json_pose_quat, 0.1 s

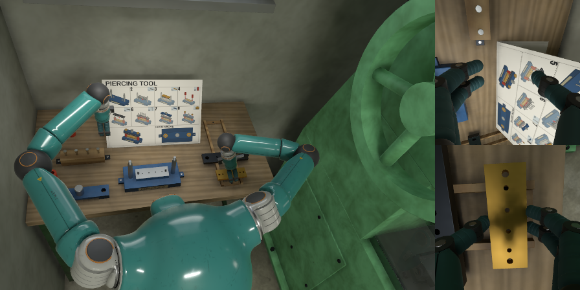R 342 -357 42, -5 -29 -96, -99 16 0, 43, tips 0 -30 145, 12 30 147, -12 30 146. L 605 114 206, 30 -7 -95, 94 -17 31, 61, tips 0 40 146, 12 -39 147, -12 -39 147. Base. Camera -297 209 1216, 52 -37 -77, -38 -91 18
{"right": {"position": [0.342, -0.357, 0.042], "rotation": [0.112, 0.643, -0.752, 0.094], "gripper": 0.043, "thumb": [0.000, -0.030, 0.145], "index": [0.012, 0.030, 0.147], "middle": [-0.012, 0.030, 0.146]}, "left": {"position": [0.605, 0.114, 0.206], "rotation": [0.125, 0.758, 0.633, 0.095], "gripper": 0.061, "thumb": [0.000, 0.040, 0.146], "index": [0.012, -0.039, 0.147], "middle": [-0.012, -0.039, 0.147]}, "base": [0.000, 0.000, 0.000]}

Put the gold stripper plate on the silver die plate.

{"right": {"position": [0.344, -0.350, 0.086], "rotation": [0.112, 0.642, -0.752, 0.095], "gripper": 0.028, "thumb": [0.000, -0.012, 0.140], "index": [0.012, 0.016, 0.143], "middle": [-0.012, 0.016, 0.143]}, "left": {"position": [0.597, 0.140, 0.196], "rotation": [0.090, 0.725, 0.679, 0.076], "gripper": 0.062, "thumb": [0.000, 0.041, 0.146], "index": [0.012, -0.039, 0.146], "middle": [-0.012, -0.039, 0.146]}}
